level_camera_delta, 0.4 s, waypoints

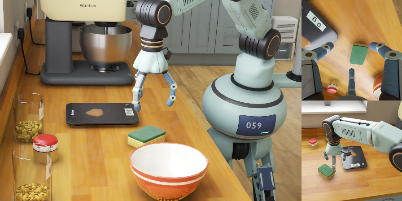R 21 483 1342, 0 100 1, 48 1 -88, 99, tips 0 -58 147, 50 29 147, -50 29 147. Camera 590, 2 34 94, 100 -5 0

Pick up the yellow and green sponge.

R499521487499519500501t500499500i500500500m500500500
